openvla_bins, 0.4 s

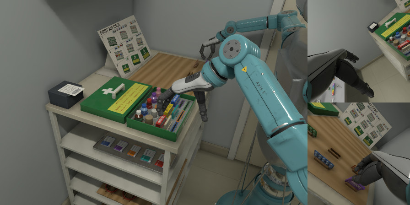R 327 -279 1506, -5 84 54, -92 -25 31, 13, tips 15 33 124, 21 61 125, 4 61 125. L 80 30 663, -4 83 55, 97 18 -19, 96, tips 15 12 123, 21 -106 124, 4 -106 125. Base. Camera 680, 4 -83 -55

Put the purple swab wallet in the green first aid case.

137 121 148 128 128 128 36 128 128 128 128 128 128 128 128 128 128 128 128 128 128 128 255 128 128 128 128 128 128 128 128 128 128 128 128
